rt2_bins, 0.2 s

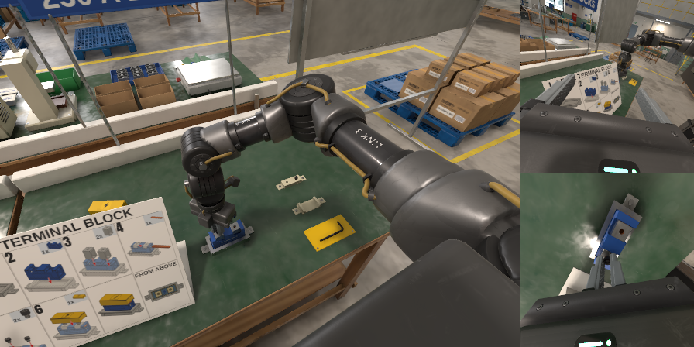R 508 -111 900, 0 1 -100, -80 -60 -1, 12. L 407 409 1172, 43 -90 -10, -90 -44 4, 110. Head -29 46. Camera 121 -38 1514, 61 -33 -72, -48 -88 0

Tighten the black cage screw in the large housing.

0 128 128 128 128 128 36 254 128 128 128 128 128 128 0 128 128
